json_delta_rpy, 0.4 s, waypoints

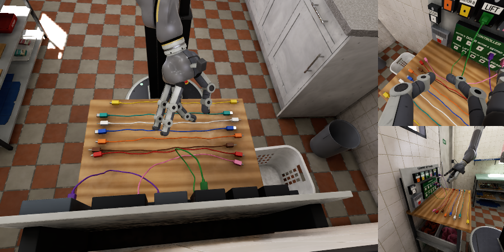R 545 17 1036, 60 33 -73, 46 -89 -1, 25, tips 0 -25 176, 30 125 157, 0 23 178, -30 124 157. Camera 863 -119 1565, -45 17 -88, 16 98 11

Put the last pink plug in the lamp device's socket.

{"arm": {"position": {"x": 37.0, "y": 97.6, "z": -114.0}, "rotation": {"roll": -0.1, "pitch": 0.4, "yaw": 20.0}, "thumb": {"thumb_x": 0.0, "thumb_y": 0.2, "thumb_z": 0.0}, "index": {"index_x": 0.0, "index_y": 0.4, "index_z": -0.2}, "middle": {"middle_x": 0.0, "middle_y": 0.7, "middle_z": 0.0}, "ring": {"ring_x": 0.0, "ring_y": -0.4, "ring_z": 0.4}}}
